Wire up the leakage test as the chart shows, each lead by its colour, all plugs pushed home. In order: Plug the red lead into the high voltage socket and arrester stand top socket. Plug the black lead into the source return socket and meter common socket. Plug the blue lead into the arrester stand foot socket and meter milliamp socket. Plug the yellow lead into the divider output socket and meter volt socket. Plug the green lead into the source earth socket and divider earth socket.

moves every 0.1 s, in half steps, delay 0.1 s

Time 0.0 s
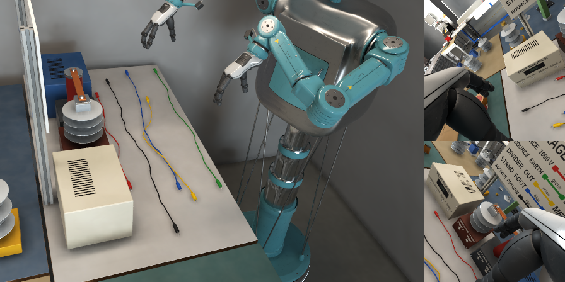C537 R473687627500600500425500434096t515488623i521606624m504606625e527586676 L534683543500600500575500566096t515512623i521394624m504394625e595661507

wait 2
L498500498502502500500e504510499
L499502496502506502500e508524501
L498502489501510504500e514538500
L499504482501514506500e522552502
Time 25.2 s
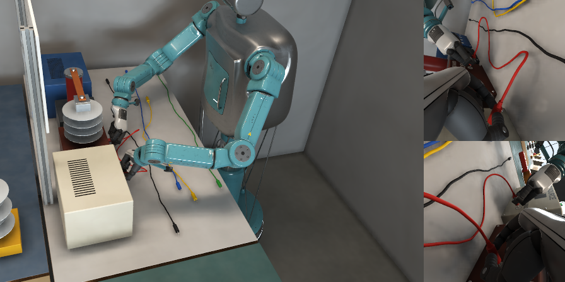C537 R434780594456588482539500408002t518534606i518557608m506544564e470741690 L453780549456588483535500406002t518466607i519443608m506456564e549740545

Ri501497498 Lm500500501
Rt500504498i501496497 Li501505497
Ri501495497m500501499 Lt500496498i501506497m500500499
Rt500508496i501492496 Lt499493496i501509495m500500499
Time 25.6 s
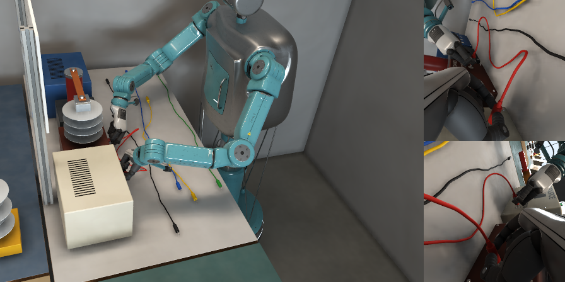C537 R434780594456588482539500408002t518534606i519557608m506544565e469741689 L452780549456588483535500406002t518466606i519443608m506456565e548740545

Rt501514493i503486492m500500501 L499502497t500486493i502514492
R494502500t502520488i504481487m500499500 L497502497t502479487i505520486
R487502499 L490500493
R481500499t502522487i504480487m500500499 L486500492t502478486i504521485m500499499
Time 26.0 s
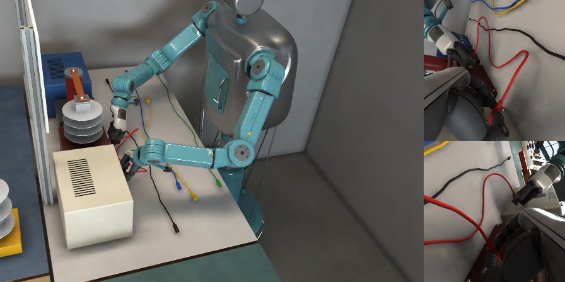C537 R434780594456588482539500408002t518534606i518557608m506545564e469741689 L452780549455588483535500406002t518466607i519444608m506456564e548740545

R479500498m500501499 L482500490
R479500498i504480486 L483500489
R479500498 L484498487
R479500498 L486500487
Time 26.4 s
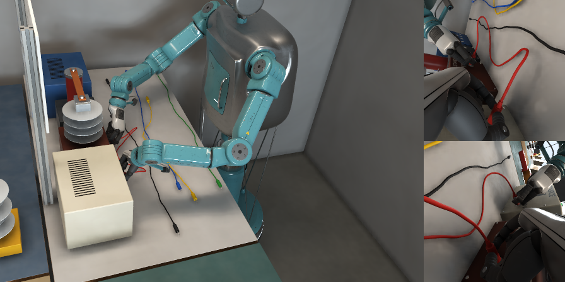C537 R432780593457588482539500408002t518535606i519557608m506545563e469740688 L451780548456588484535500406002t519466606i519444608m506455563e546740545

R483498499 L489498491
R484498497 L488496493
R484498496 L487498495
R484500496 L487500495
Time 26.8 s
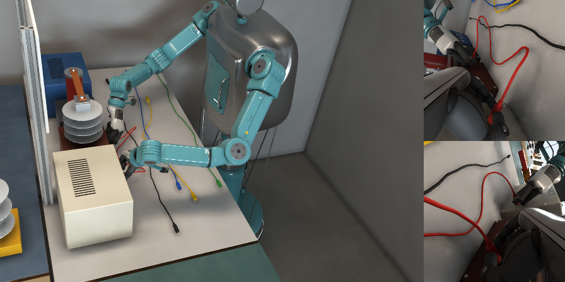C537 R431780593457588482539500408002t518535606i519557608m506545563e469739687 L450780548456588484534500406002t519466606i519444608m506455563e545739546

R484500497
R483500499 L486500492
hold
hold
R489500500500502500500t501519488i504481487 L493500495t500481489i504519487
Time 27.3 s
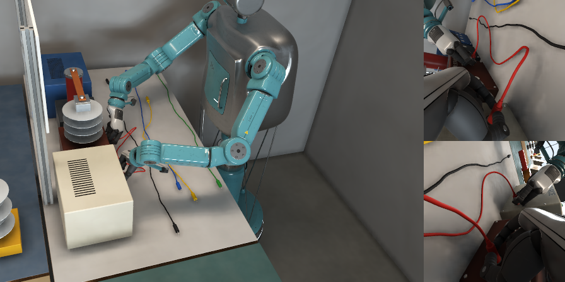C537 R431780593457588481539500408002t519535606i519557608m506545563e469739687 L450780548456588484534500406002t520466606i519444608m506455563e545739546

R496500500t500509495i501491495 L498500499t500491496i502510495
R497500501t500499500i500499500 L500500500t500501500i500501500
R497498501i500501500 L500500500i500499500
R503484503t500498500i500502500 L504494502t500502500i499498500
